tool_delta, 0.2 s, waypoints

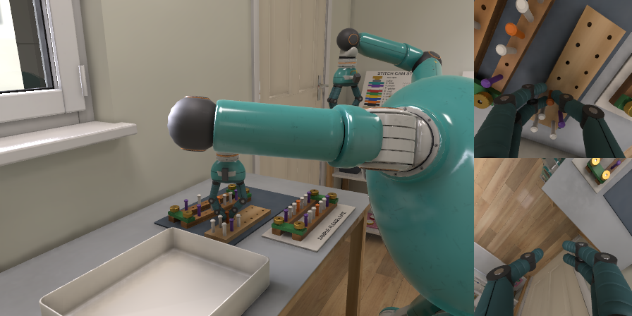R 363 193 1261, 1 100 0, -97 1 -23, 29, tips 0 -24 145, 12 23 147, -12 23 147. L -29 400 907, -1 100 -1, 98 0 -19, 3, tips 0 6 145, 12 -17 147, -12 -12 147. Base. Camera 445, -1 27 96, 100 2 0

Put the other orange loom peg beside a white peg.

R500500500500500500501t500501500i500500500m500500500 L500500500500500500497t500494498i500499500m500507498
